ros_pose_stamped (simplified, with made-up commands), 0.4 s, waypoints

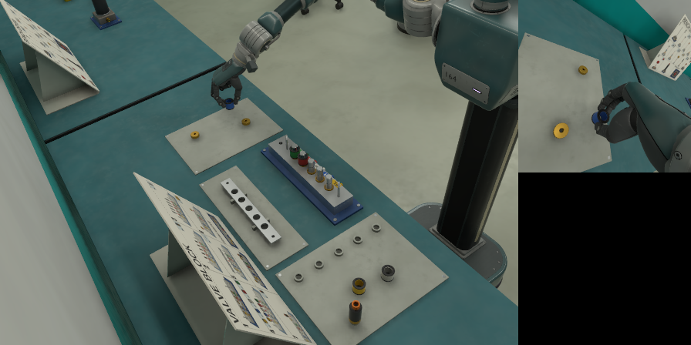R 478 -511 859, 0 0 -100, 87 -50 0, 20, tips 15 30 124, 24 65 125, 6 64 125, -9 41 57, -21 41 53. Base. Camera 957 577 1733, -31 -63 -71, -84 54 -11
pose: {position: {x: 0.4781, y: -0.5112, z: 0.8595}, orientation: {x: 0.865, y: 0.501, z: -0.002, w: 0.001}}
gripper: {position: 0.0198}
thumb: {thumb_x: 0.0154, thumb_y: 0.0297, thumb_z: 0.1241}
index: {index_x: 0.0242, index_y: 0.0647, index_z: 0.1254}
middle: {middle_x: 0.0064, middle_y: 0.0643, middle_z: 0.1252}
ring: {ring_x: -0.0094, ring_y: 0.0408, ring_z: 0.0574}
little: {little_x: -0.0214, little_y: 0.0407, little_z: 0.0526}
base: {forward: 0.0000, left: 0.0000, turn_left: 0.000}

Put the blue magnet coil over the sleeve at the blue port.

pose: {position: {x: 0.4785, y: -0.5096, z: 0.8692}, orientation: {x: 0.863, y: 0.505, z: -0.002, w: 0.000}}
gripper: {position: 0.0051}
thumb: {thumb_x: 0.0162, thumb_y: 0.0413, thumb_z: 0.1208}
index: {index_x: 0.0231, index_y: 0.0582, index_z: 0.1236}
middle: {middle_x: 0.0062, middle_y: 0.0586, middle_z: 0.1232}
ring: {ring_x: -0.0104, ring_y: 0.0417, ring_z: 0.0567}
little: {little_x: -0.0213, little_y: 0.0416, little_z: 0.0508}
base: {forward: 0.0000, left: -0.0001, turn_left: 0.000}
